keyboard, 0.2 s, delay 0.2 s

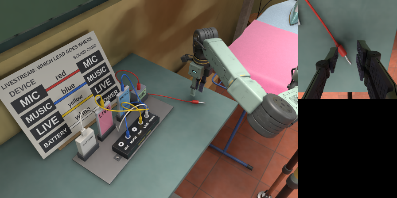R 204 748 810, 0 100 -1, 63 1 78, 33. Base. Camera 810, 1 71 71, 100 -1 0

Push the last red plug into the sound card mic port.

> a4 f8 s6 q10 x2
